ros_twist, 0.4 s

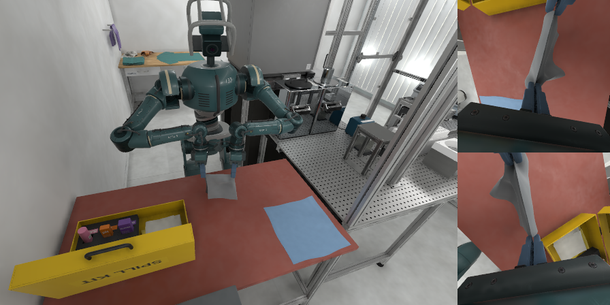R 374 -137 178, 25 -2 -97, 92 -31 24, 3. L 418 -10 181, 22 -13 -97, -92 31 -25, 2. Base. Camera 1076 -289 843, -75 29 -60, 33 94 4

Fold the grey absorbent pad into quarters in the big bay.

right_twist: {linear: {x: 0.042, y: -0.024, z: 0.031}, angular: {x: -0.02, y: -0.11, z: 0.50}}
right_gripper: {position: 0.005}
left_twist: {linear: {x: -0.024, y: -0.009, z: 0.032}, angular: {x: -0.05, y: -0.10, z: 0.50}}
left_gripper: {position: 0.004}
cmd_vel: {linear: {x: 0.000, y: 0.000}, angular: {z: 0.000}}
